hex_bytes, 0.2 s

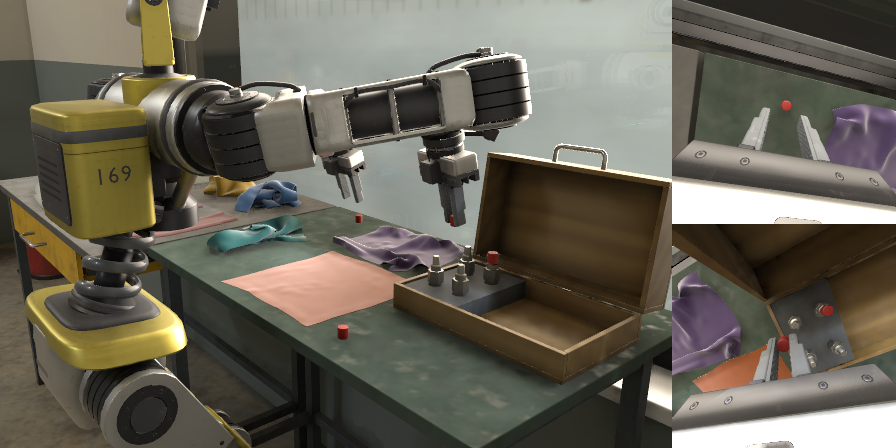R 205 305 1083, 19 98 9, 43 0 -90, 16. L 36 375 1540, 24 95 20, 62 1 -79, 40. Base. Camera 1207, 0 28 96, 100 1 0

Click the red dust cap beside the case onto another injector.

81186680D851801691FFF800800800800800800A40800800800
